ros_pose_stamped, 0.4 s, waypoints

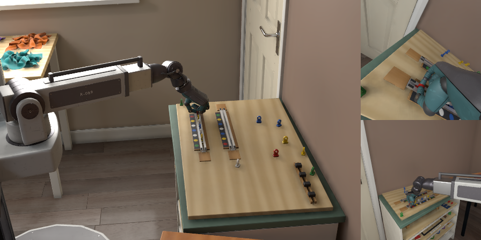R 688 113 807, -7 8 -99, 95 -31 -9, 0, tips 18 40 104, 20 54 103, 7 33 70, -8 28 64, -17 31 57. Base. Camera 150 -1560 1793, 23 84 -50, 96 -29 -3
pose: {position: {x: 0.6876, y: 0.1130, z: 0.8072}, orientation: {x: -0.810, y: -0.584, z: 0.007, w: 0.053}}
gripper: {position: 0.0000}
thumb: {thumb_x: 0.0179, thumb_y: 0.0405, thumb_z: 0.1035}
index: {index_x: 0.0198, index_y: 0.0539, index_z: 0.1028}
middle: {middle_x: 0.0069, middle_y: 0.0328, middle_z: 0.0704}
ring: {ring_x: -0.0076, ring_y: 0.0282, ring_z: 0.0643}
little: {little_x: -0.0169, little_y: 0.0309, little_z: 0.0567}
base: {forward: 0.0000, left: 0.0000, turn_left: 0.000}

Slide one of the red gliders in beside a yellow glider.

pose: {position: {x: 0.6848, y: 0.1029, z: 0.8073}, orientation: {x: -0.812, y: -0.581, z: 0.007, w: 0.052}}
thumb: {thumb_x: 0.0230, thumb_y: 0.0685, thumb_z: 0.0772}
index: {index_x: 0.0268, index_y: 0.0291, index_z: 0.0755}
middle: {middle_x: 0.0068, middle_y: 0.0324, middle_z: 0.0711}
ring: {ring_x: -0.0078, ring_y: 0.0283, ring_z: 0.0638}
little: {little_x: -0.0163, little_y: 0.0304, little_z: 0.0581}
